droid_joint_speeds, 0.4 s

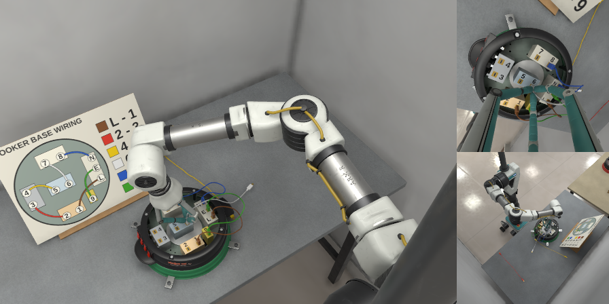R joints 98 13 -105 79 -88 92 -28, 538 -15 105, 1 -27 -96, 4 -96 27, 3, tips 0 -6 199, 7 5 199, -8 6 199. Torso joints 361. Base. Camera -43 218 1127, 54 -34 -77, -52 -85 1

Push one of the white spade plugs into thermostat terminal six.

[0.01, 0.01, 0.00, 0.01, 0.00, 0.01, 0.00, 1.00, 0.000, 0.000, 0.000, 0.000, 0.000, 0.000, 0.000, 0.000, 0.000, 0.000, 0.000, 0.000, 0.000]
